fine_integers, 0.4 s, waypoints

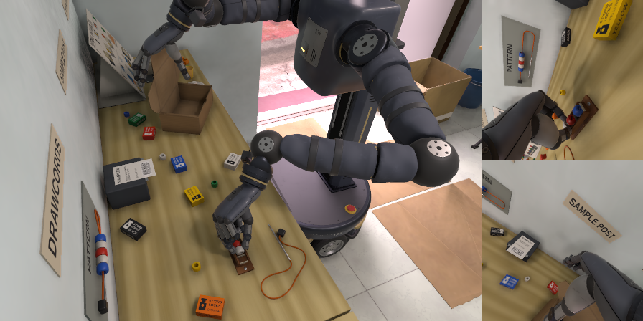R 588 86 229, 0 0 -100, 100 0 0, 96, tips 15 -12 123, 21 106 124, 4 106 125, -13 107 122, -28 104 102. L 515 497 35, -4 57 -82, -100 -6 0, 5, tips 15 -32 124, 16 -59 125, 7 -45 62, -11 -43 56, -22 -42 51. Base. Camera 625 848 628, -23 -70 -68, -95 30 1
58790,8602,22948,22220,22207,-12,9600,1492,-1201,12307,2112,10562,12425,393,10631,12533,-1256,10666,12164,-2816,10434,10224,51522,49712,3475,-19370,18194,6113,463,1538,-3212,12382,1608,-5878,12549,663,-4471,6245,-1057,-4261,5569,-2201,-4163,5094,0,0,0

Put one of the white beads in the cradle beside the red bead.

58790,8605,22947,22219,22207,-11,9600,1492,-1200,12307,2112,10562,12425,393,10631,12533,-1256,10666,12164,-2816,10434,10224,51537,49865,3181,-19364,18198,6106,0,1626,-4151,12108,1755,-4859,12223,661,-4471,6232,-1034,-4248,5574,-2154,-4167,5108,0,0,0
